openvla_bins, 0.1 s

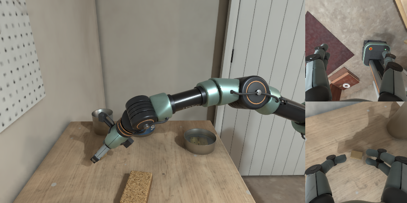R -167 162 689, -58 57 58, 38 -44 81, 42, tips 0 -30 129, 12 29 131, -12 29 131. L 760 435 123, 0 92 39, -72 -27 64, 126, tips 0 75 145, 12 -74 147, -12 -74 147. Camera 446, 0 -92 -39

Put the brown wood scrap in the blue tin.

126 132 131 128 128 128 84 128 128 128 128 128 128 128 128 128 128 128 128 128 128 128 255 128 128 128 128 128 128 128 128 128
